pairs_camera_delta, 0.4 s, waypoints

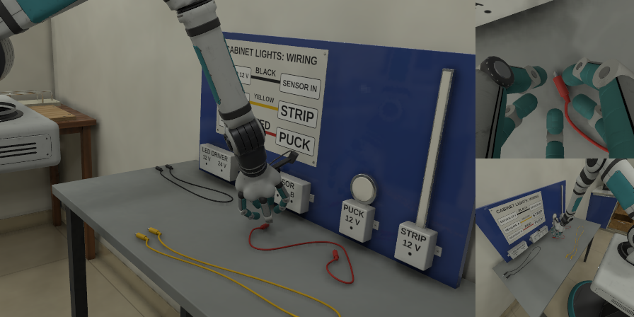R 68 122 1149, 22 68 70, -43 71 -56, 37, tips 0 -26 146, 25 -8 147, 16 22 146, -16 22 147, -25 -8 147. Base. Camera 1301, 5 -96 -29

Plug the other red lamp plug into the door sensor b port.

position x=+0 y=+8 z=+8 rotation rx=-0.2 ry=+1.7 rz=+0.6 grip=+2 thumb thumb_x=+0 thumb_y=-2 thumb_z=+0 index index_x=+2 index_y=-1 index_z=+0 middle middle_x=+1 middle_y=+1 middle_z=+0 ring ring_x=+0 ring_y=+0 ring_z=+0 little little_x=-1 little_y=+0 little_z=+0 | base forward=+0 left=+0 turn_left=+0.0
